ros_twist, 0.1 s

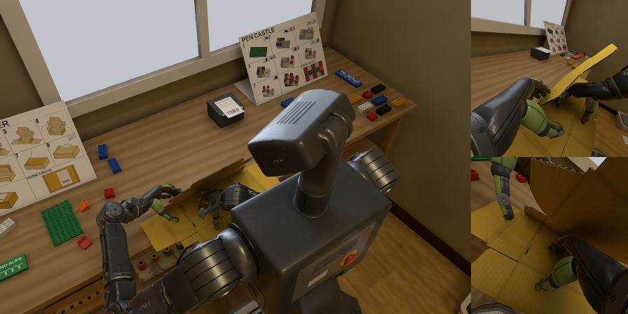R 383 44 16, 0 11 -99, 100 2 1, 86, tips 15 2 126, 21 95 127, 5 111 123, -13 101 121, -27 99 105. L 430 131 89, -39 -66 -64, -80 59 -11, 78, tips 14 1 124, 21 -93 125, 4 -93 125, -12 -94 121, -27 -94 107. Base. Camera -264 360 1082, 57 -37 -73, -55 -84 0

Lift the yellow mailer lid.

right_twist: {linear: {x: 0.000, y: 0.000, z: 0.000}, angular: {x: 0.00, y: 0.00, z: 0.00}}
right_gripper: {position: 0.066}
right_thumb: {thumb_x: 0.001, thumb_y: 0.012, thumb_z: -0.005}
right_index: {index_x: 0.000, index_y: -0.011, index_z: -0.003}
right_middle: {middle_x: 0.000, middle_y: 0.000, middle_z: 0.000}
right_ring: {ring_x: 0.000, ring_y: 0.000, ring_z: 0.000}
right_little: {little_x: 0.000, little_y: 0.000, little_z: 0.000}
left_twist: {linear: {x: 0.041, y: -0.011, z: 0.028}, angular: {x: -0.28, y: 0.48, z: 0.37}}
left_gripper: {position: 0.078}
left_thumb: {thumb_x: 0.000, thumb_y: 0.000, thumb_z: 0.000}
left_index: {index_x: 0.000, index_y: 0.000, index_z: 0.000}
left_middle: {middle_x: 0.000, middle_y: 0.000, middle_z: 0.000}
left_ring: {ring_x: 0.000, ring_y: 0.000, ring_z: 0.000}
left_little: {little_x: 0.000, little_y: 0.000, little_z: 0.000}
cmd_vel: {linear: {x: 0.000, y: 0.000}, angular: {z: 0.00}}
